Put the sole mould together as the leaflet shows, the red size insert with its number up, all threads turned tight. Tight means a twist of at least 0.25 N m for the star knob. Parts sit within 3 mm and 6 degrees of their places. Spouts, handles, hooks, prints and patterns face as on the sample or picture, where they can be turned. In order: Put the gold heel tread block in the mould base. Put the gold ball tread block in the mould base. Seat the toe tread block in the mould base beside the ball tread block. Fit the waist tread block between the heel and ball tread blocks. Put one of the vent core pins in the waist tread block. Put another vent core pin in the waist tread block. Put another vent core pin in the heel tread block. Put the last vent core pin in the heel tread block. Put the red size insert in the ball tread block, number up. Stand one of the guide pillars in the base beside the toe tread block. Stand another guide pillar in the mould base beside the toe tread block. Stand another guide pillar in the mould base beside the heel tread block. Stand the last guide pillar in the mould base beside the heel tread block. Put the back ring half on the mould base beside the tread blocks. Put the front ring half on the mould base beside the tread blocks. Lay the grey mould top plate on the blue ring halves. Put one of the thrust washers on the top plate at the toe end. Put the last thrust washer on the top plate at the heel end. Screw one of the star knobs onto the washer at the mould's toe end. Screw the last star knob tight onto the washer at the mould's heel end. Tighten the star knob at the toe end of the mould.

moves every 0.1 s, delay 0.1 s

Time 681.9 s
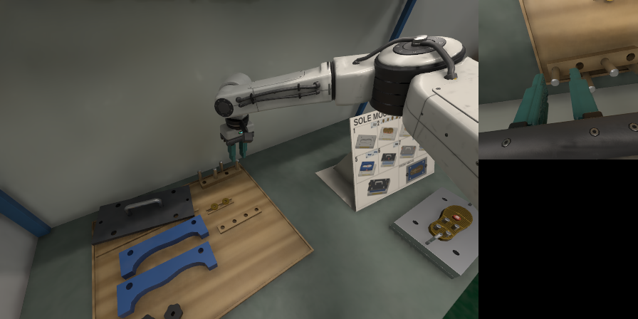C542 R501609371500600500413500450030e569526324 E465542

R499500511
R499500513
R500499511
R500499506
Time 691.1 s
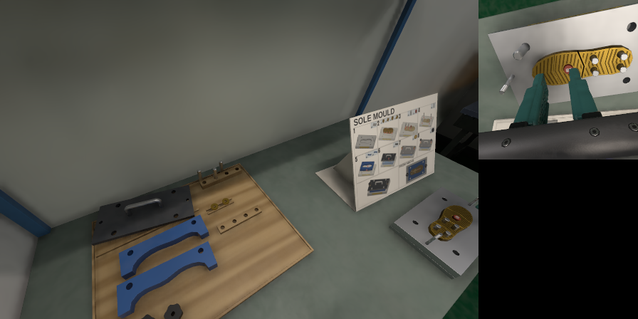C542 R662607320501600500412500452029e649514243 E465542

R437494504e495484507
R437495506e495487512
R437496507500499501500
R437498508
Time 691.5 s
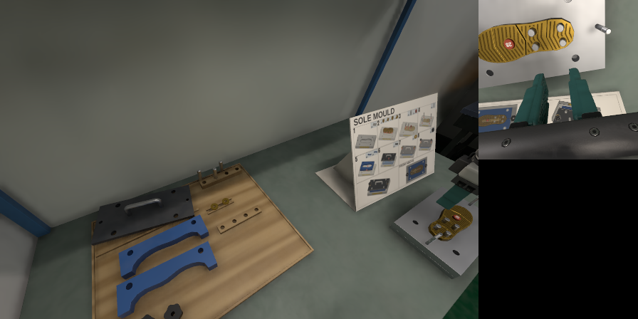C542 R635604322501600500412500452029e647506246 E465542

R437499509
R437500510e492498531
R438501511e489501537
R438502512e487504540
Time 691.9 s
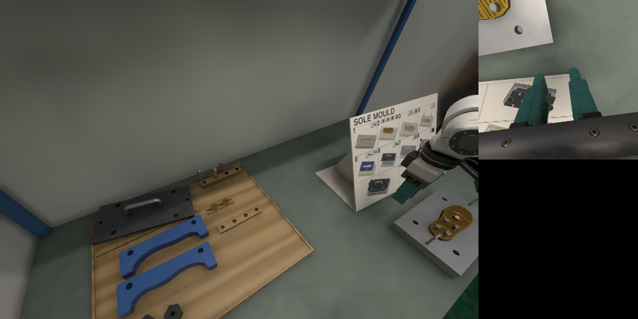C542 R608604326500600500413500451029e644505257 E465542

R438502513e484508543
R438503514e481510545
R439504514e477510546
R439504515e473510546
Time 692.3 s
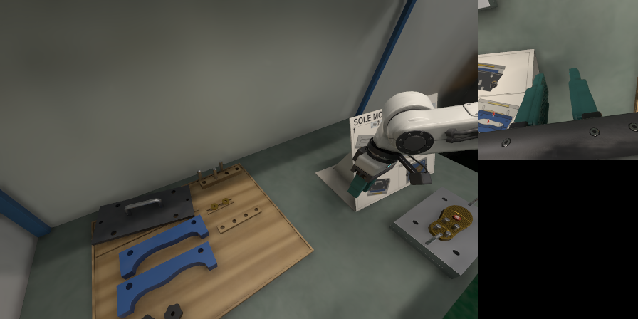C542 R581605332500600500413500451029e637508275 E465542

R439503515e468510546
R439503516501499500500
R439503516
R439503517
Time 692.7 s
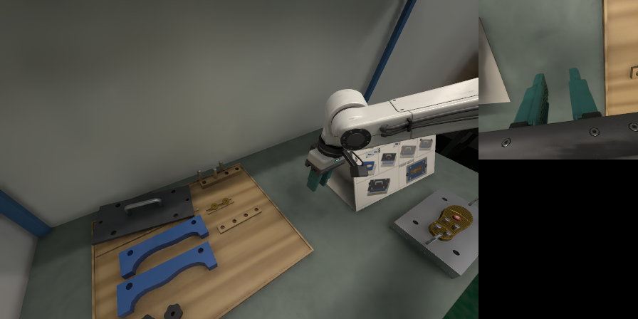C542 R555607338501600500413501451029e624512295 E465542

R440502518e455512537
R440502519e451509534
R440502520e450510530
R440502521e448510526
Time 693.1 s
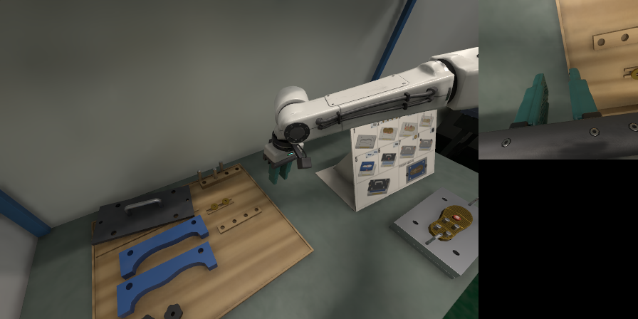C542 R528608346501600500413501451029e604517312 E465542

R441502521e447511522
R441501522e446512518
R442500523500499501500e443513515
R444500524e444511510
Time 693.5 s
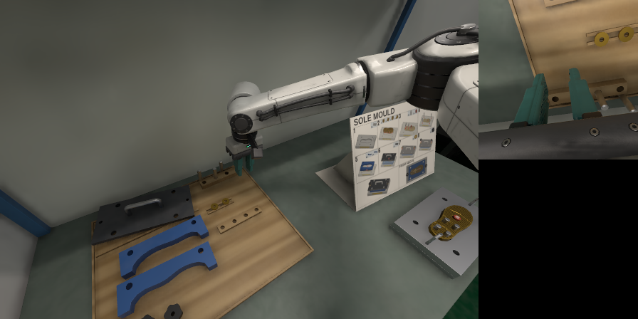C542 R503609356500600500413500450029e581523322 E465542

R452500521
R461499517
R474499511
R486500507
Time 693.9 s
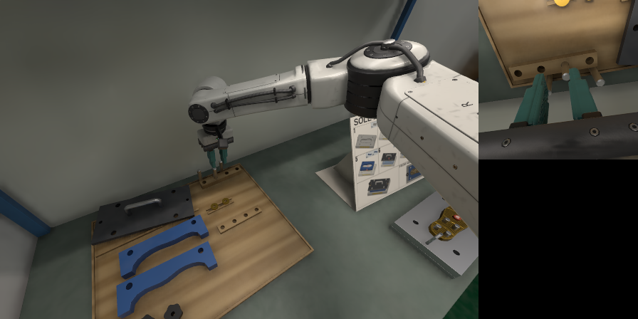C542 R483609364500600499414500450029e559527325 E465542

R494500503
R498500501
hold
hold
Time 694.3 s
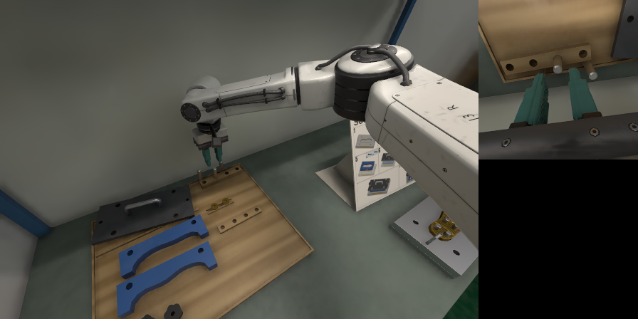C542 R481609365500600500413500450029e554529325 E465542

R501508500
R501517500
R500521500e496510500
R500518500
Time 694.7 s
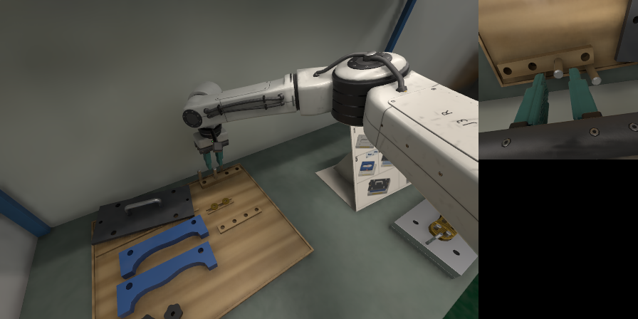C542 R481614365500600500413500450029e554531325 E465542

R500516500
R501514500500500500471
R500508500
hold
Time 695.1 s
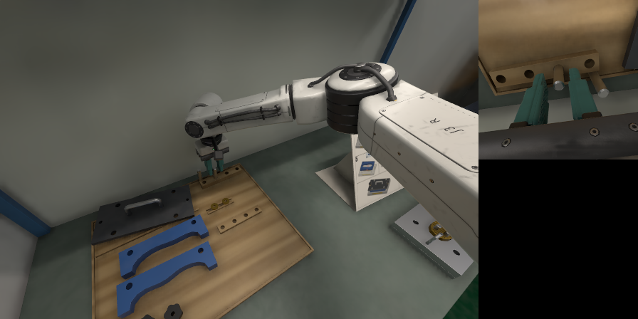C542 R481621365500600500414500450029e553535325 E465542

hold
hold
hold
R501498500
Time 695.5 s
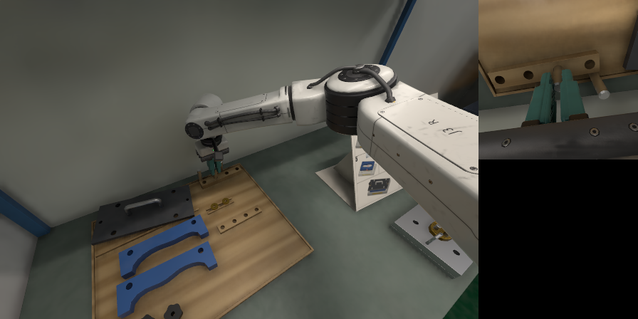C542 R481621365500600500414500450012e552535325 E465542

R501491500
R501483499
R505478498
R512475496e516481500
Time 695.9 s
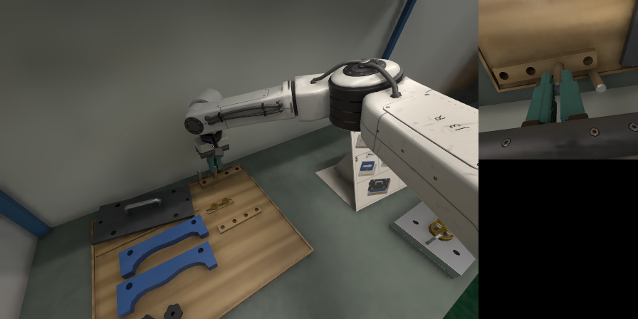C542 R481616365500600500414500450012e554534325 E465542

R527474491e530477500
R541475486e545475497
R550477484e553475493
R554481482
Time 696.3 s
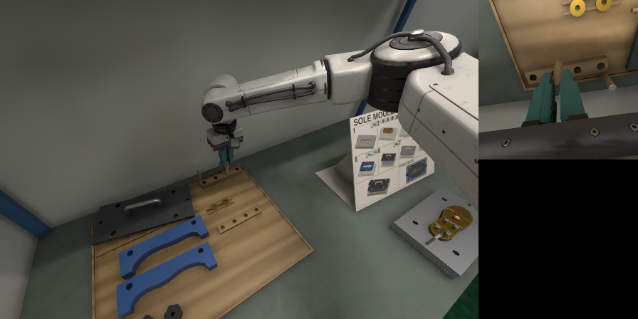C542 R495606361500600501414500450012e566524324 E465542

R557484481
R558486481e554483481
R558488482499501499500e551481477
R558489482e549484474
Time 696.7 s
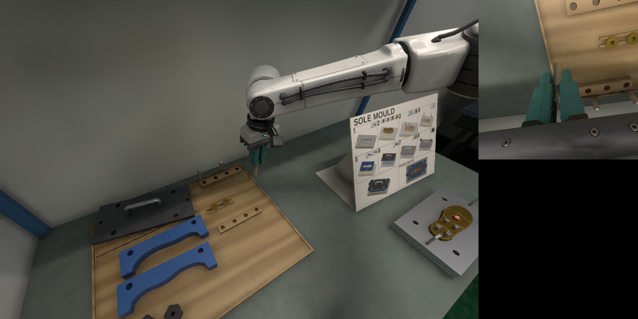C542 R519599353500600500413500450012e591516318 E465542

R559492482e549487470
R559493482500500500500e548487466
R559495483e545490464
R559496484e542493462
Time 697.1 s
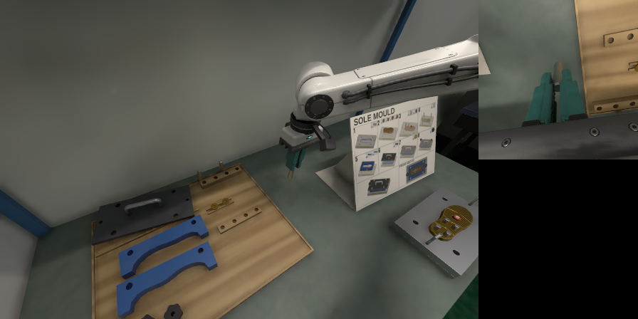C542 R544596345500600500413500450012e612510305 E465542

R559498483e538493460
R559499483e534492458
R559500485
R560501486
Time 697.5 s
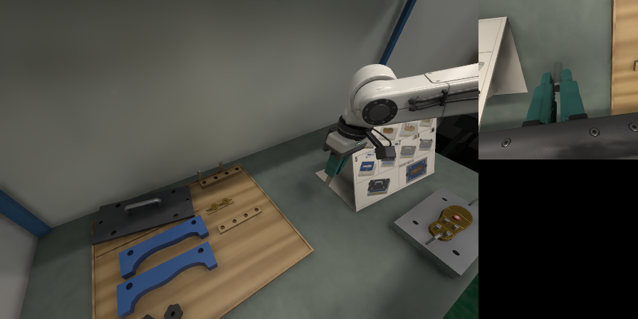C542 R570595338500600500413500451012e629506288 E465542

R560502486
R560503488e520498460
R560504491500501500500e516499463
R560505493e514502466
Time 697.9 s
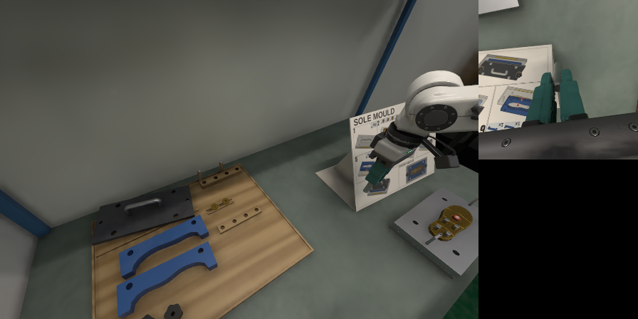C542 R596596333500600500413500451012e640506269 E465542

R560506495e511505472
R561508498
R561510502
R560511506
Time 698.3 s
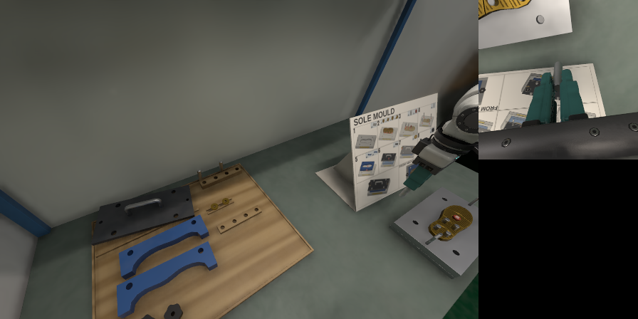C542 R622600332499600500413499451012e646508256 E465542

R559512509500501499500e504515498
R558513510e502515505
R557514512e501519510
R554515514e499520514
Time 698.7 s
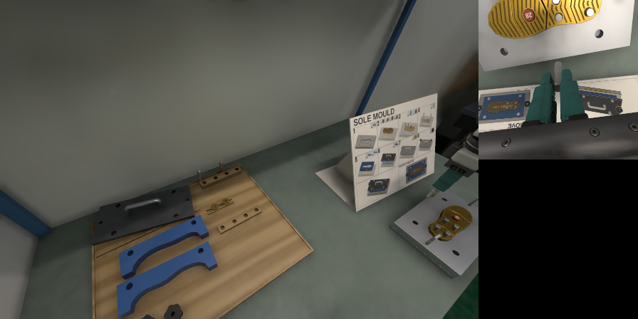C542 R647605335499600500412499452012e648515254 E465542

R546513513
R535510512
R523506509
R513503506
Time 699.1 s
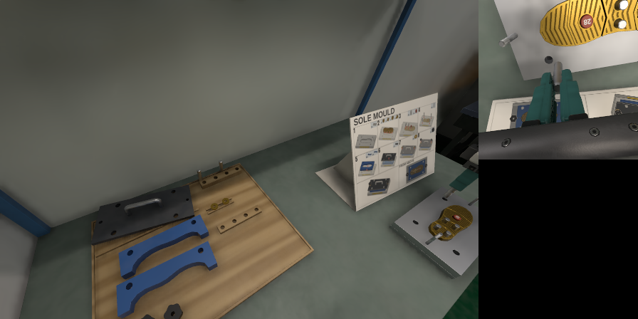C542 R666610340499600500412499452012e647524260 E465542

R505501503
hold
hold
hold
hold
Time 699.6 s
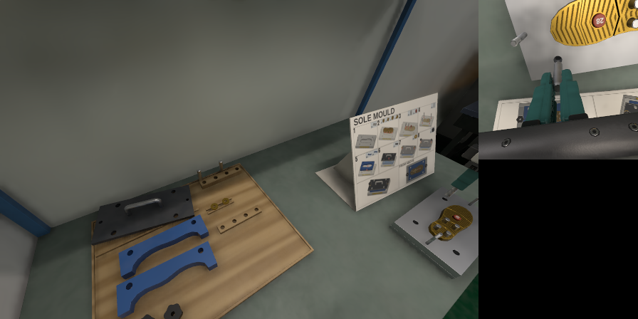C542 R668611341500600500412500452012e647526262 E465542

hold
hold
hold
R499499500
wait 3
R502504499
R503509497
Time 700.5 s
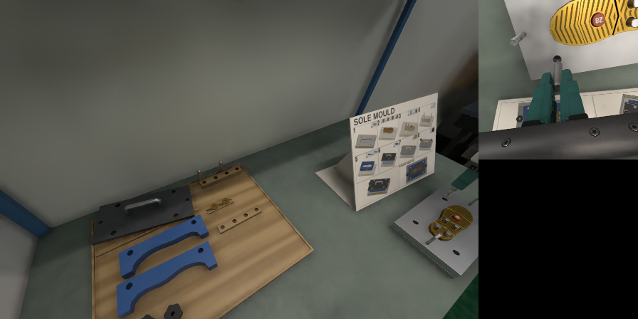C542 R668611341500600500412500452012e647526262 E465542

R502509498
R500507499
R500507500
R500509500
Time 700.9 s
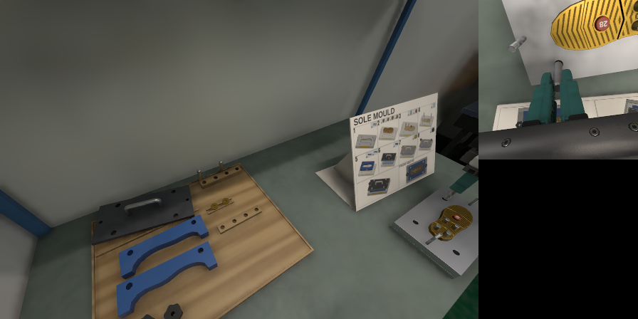C542 R668615341500600500412500452012e647528262 E465542

R500510500
R500513499e500506503
R500514499e499504502
R500515500
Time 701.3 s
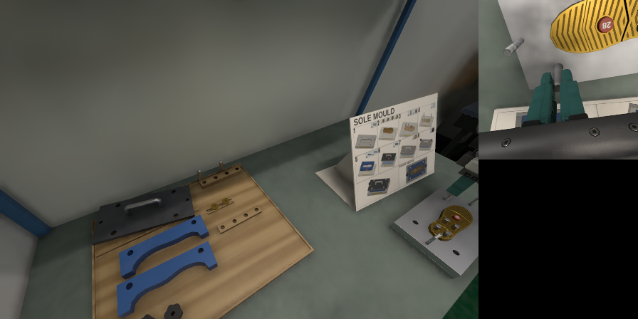C542 R668618341500600500412500452012e647530263 E465542

R500514500
R500517500
hold
hold
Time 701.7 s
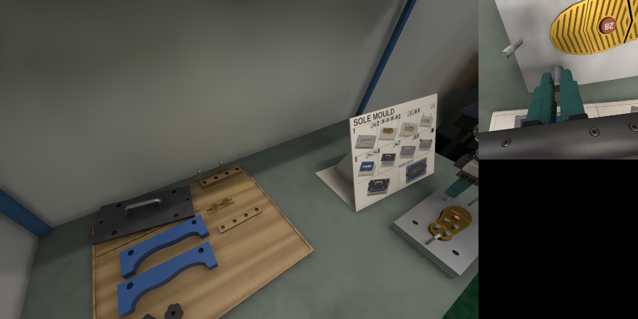C542 R669620341500600500412500452012e646531264 E465542

R499509499
R499502499500500499511
R500501499500500500500
hold
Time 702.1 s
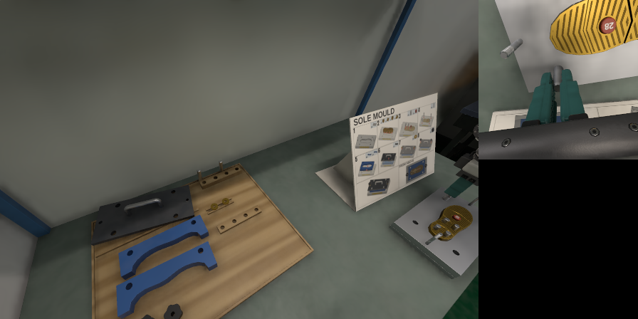C542 R668619341500600500412500452012e647531263 E465542

hold
R500500500
hold
R500498500
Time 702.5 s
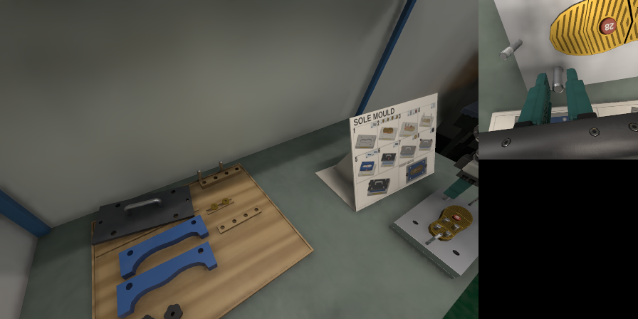C542 R668620341500600500412500452023e647531263 E465542

R500491500
R499483499500500500506
R492480497
R481480494e502480488
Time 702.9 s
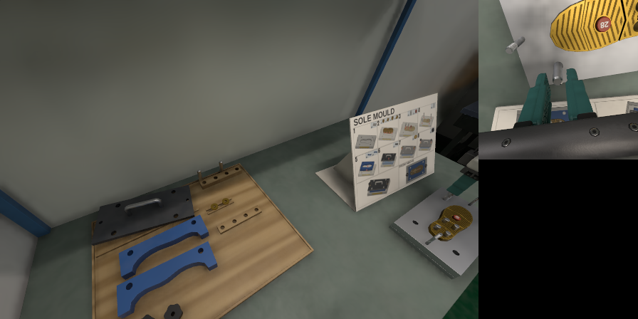C542 R668615340500600500412500452023e647529262 E465542

R465481491501500500500e503476484
R451484487502500501500e503476481
R443488485
R440491484501500502500
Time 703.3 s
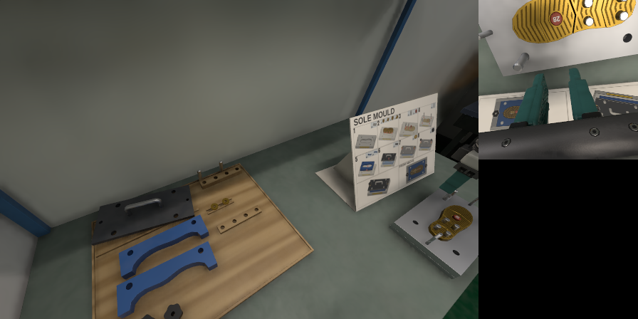C542 R651607336500600502412501452029e648519255 E465542

R438493485502500502500e500486490
R437495487e499489496
R437497491501499501500e498493504
R437498495502499501500e496497513
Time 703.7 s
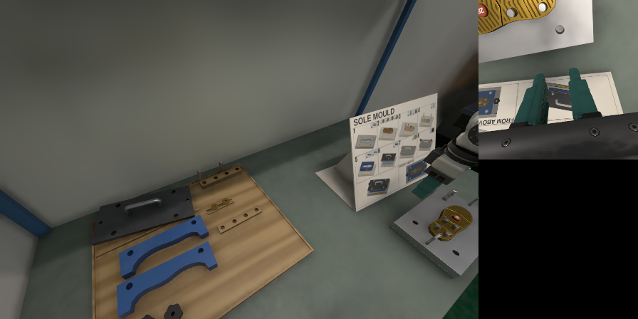C542 R625605330498600504412500452029e648513251 E465542

R436498499502500502500e495498519
R436500502e494503526
R437501505501500501500e490507535
R437502507502499501500e487509539
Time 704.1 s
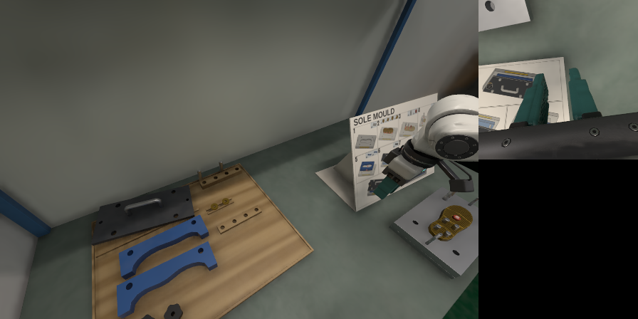C542 R597604330497600506412500452029e646513259 E465542

R437502510502499502500e484511542
R437503512e479512546
R438504514501500501500e475514548
R438504515502500501500e470514548
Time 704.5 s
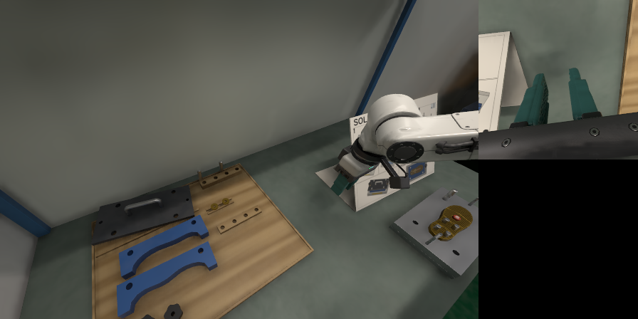C542 R570605334495600508413500451029e639517277 E465542

R438503516502500502500e466513546
R439503516502500501500e461513545
R439503516502500501500e459514542
R439503516502499501500e455512539
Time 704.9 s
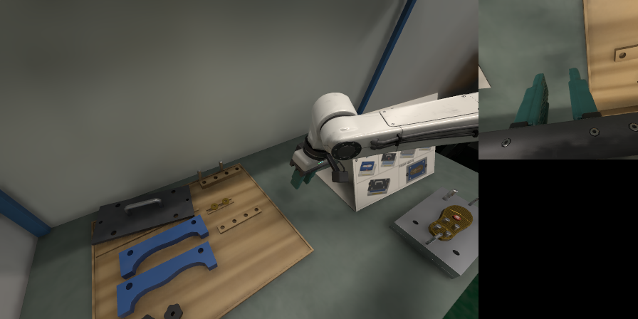C542 R543607341494599511413500451029e624523298 E465542

R439503516502499501500e454511535
R439502517502500502500e452510531
R439502518502500502500e448511528
R439502518502500501500
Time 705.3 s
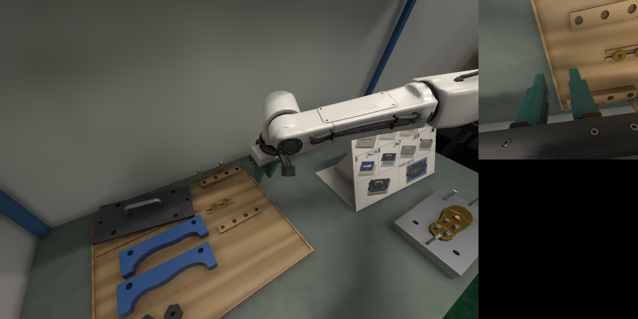C542 R517608348492599513413500451029e603527313 E465542

R439500518502500501500
R439500518502500501500e444506517
R439500518502499501500
R441500518502499501500
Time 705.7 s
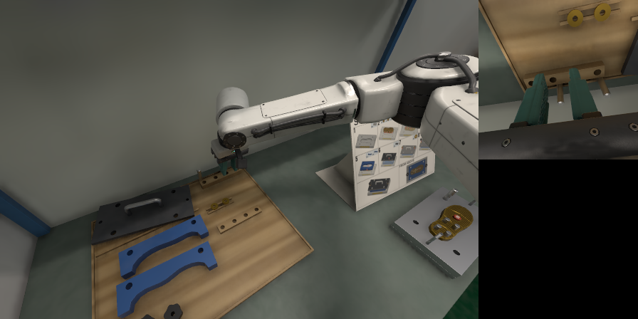C542 R490609356491598515413500450029e579531323 E465542

R450501516502500502500e450506505
R460500514
R474499510502500501500
R485500505
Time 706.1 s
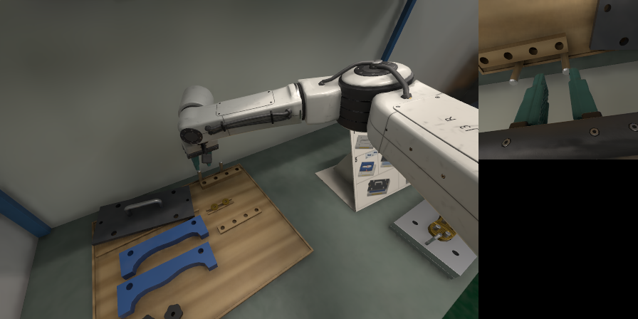C542 R469610362490598517413500450029e555535325 E465542

R494499503
R498499501
hold
hold
hold
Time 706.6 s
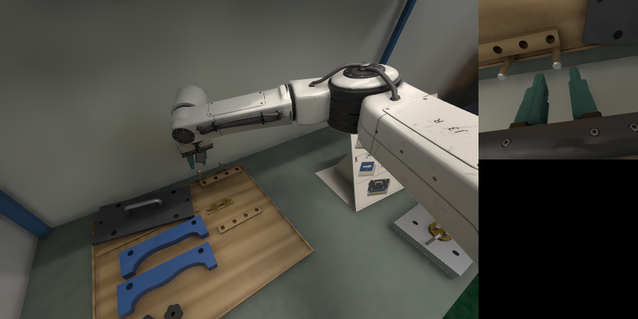C542 R467610363490598518413500450029e553535325 E465542

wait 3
R501499500
hold
hold
R500500500
R500505499
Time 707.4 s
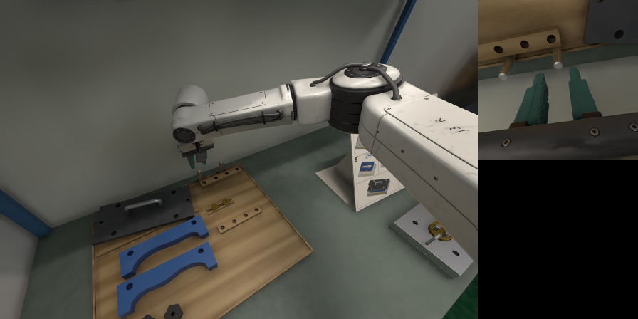C542 R468610363490598518413500450029e554535325 E465542

R501513497
R501519497
R501520499
R500518501e498508499
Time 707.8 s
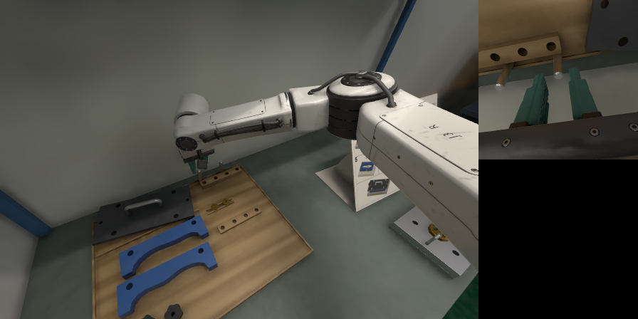C542 R468616362490598518413500450029e554538325 E465542

R499515502
R499511502500500500471
hold
hold
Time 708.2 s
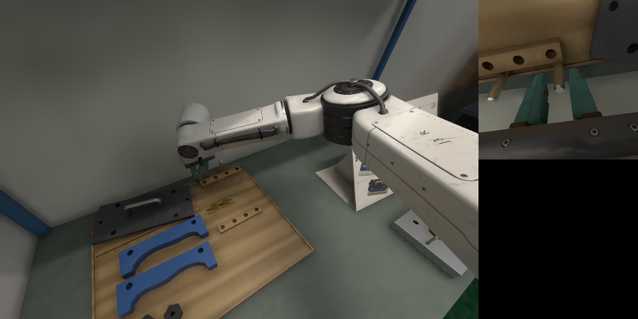C542 R468621363490598518413500450029e552541324 E465542

hold
hold
hold
hold
hold
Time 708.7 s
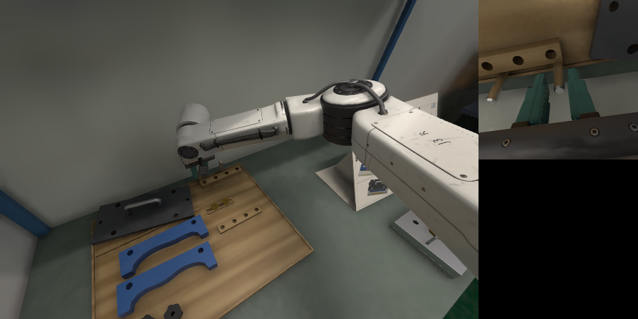C542 R468621363490598518413500450022e552541324 E465542

hold
hold
R500495500
R500488500
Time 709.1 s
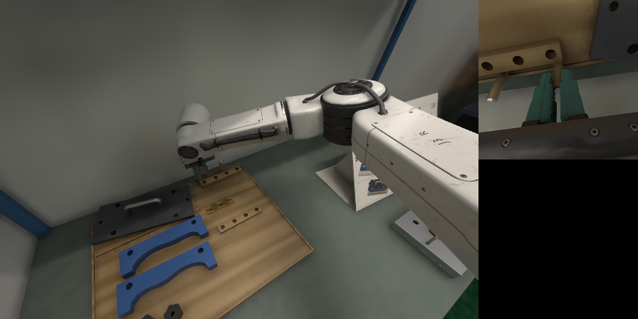C542 R468621363490598518413500450012e552541324 E465542

R503481498
R508477496
R520477493e524482501
R534480488e538480500
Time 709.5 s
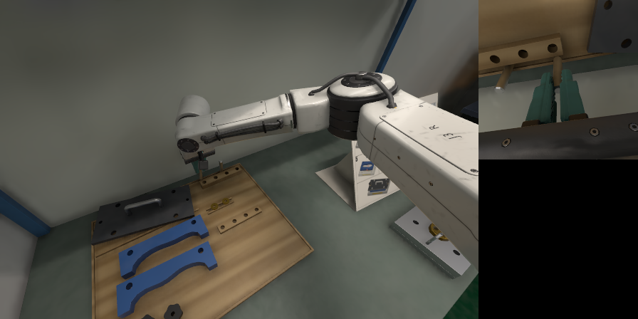C542 R469614362490598518413500450012e555538325 E465542

R547485483
R554489480
R557490479
R558492479e556487485
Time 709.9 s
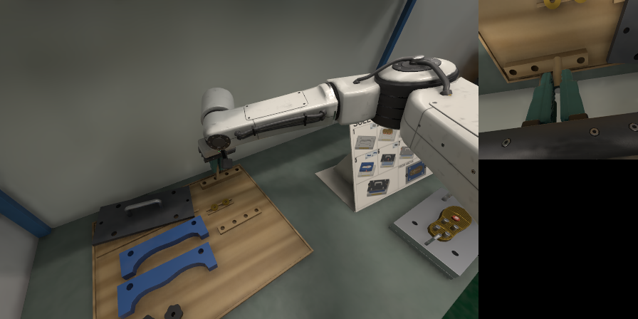C542 R487608356489598518413500450012e575532324 E465542

R559494480e556487480
R559494481e556489476
R559494482e554491472
R559492483e552488468
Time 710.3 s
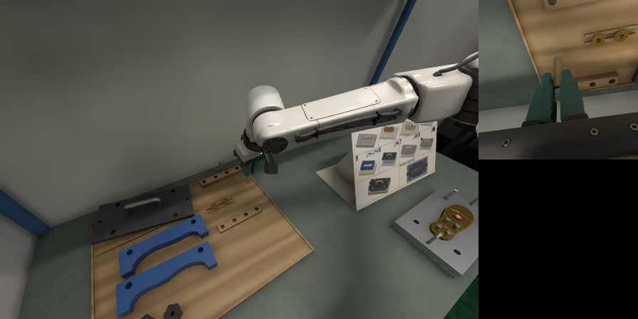C542 R512604347489598518413500450012e600526315 E465542

R560495483499501500500e551490463
R560494484e548488459
R560494484e545488455
R559494485e542489452
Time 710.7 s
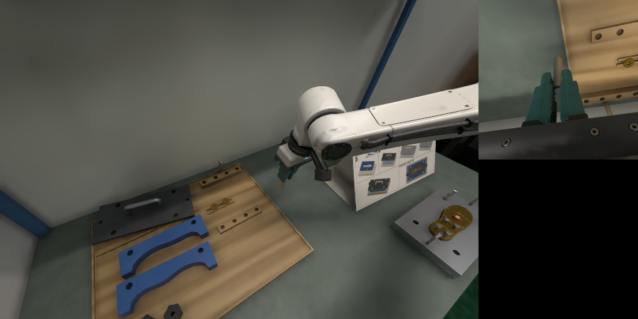C542 R538601340489598518413500451012e622522300 E465542

R559495485e538488449
R559495485e533487447
R560494484e528487445
R559494484e523485444
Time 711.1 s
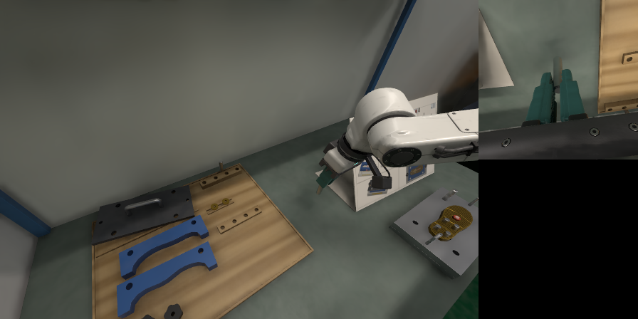C542 R564600334489598518413499451012e639517278 E465542

R559495483
R559495482500501499500
R558494481
R558495479e506488448
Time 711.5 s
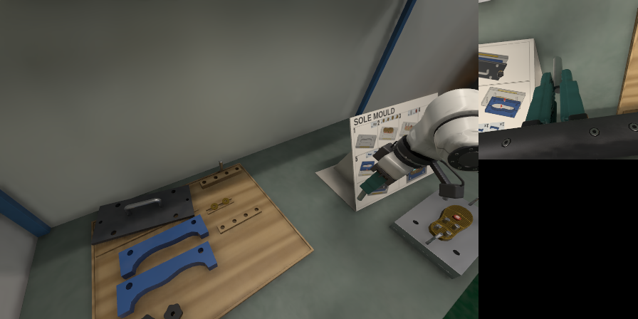C542 R592597326490598518413500451012e648510247 E465542

R557496477e503488448
R556496475e500492451
R554497472e497494453
R553499469e495495455
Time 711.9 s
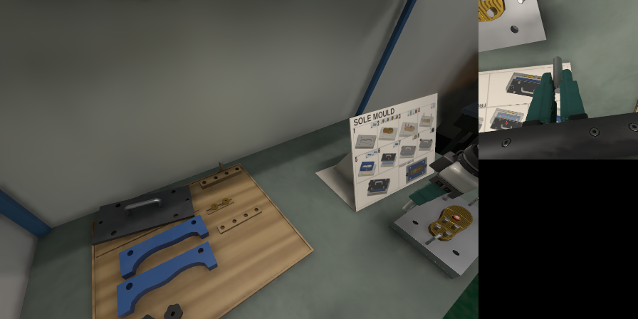C542 R614595317490598518413500451012e649508231 E465542

R550505469e495500461
R545515471e497509468
R535525477e500517479
R523531485500501500500e503522489
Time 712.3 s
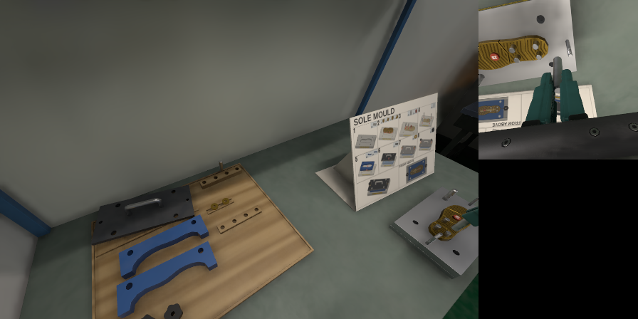C542 R635598304490598518413500451012e647508214 E465542

R512530493e504520497
R505522497
R501512499
R500504500
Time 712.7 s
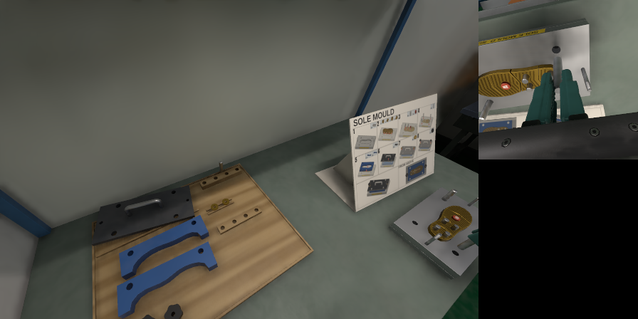C542 R642611300490598518412500452012e648517211 E465542

hold
hold
hold
R501504498
R501508497500500499500
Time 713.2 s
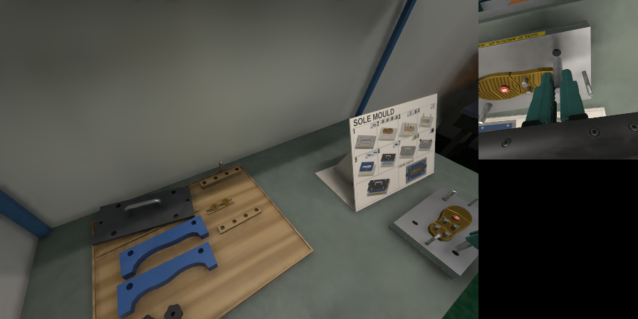C542 R642612300490598518412500452012e648518211 E465542

R501508497
R500507499
R501508500
R500509500
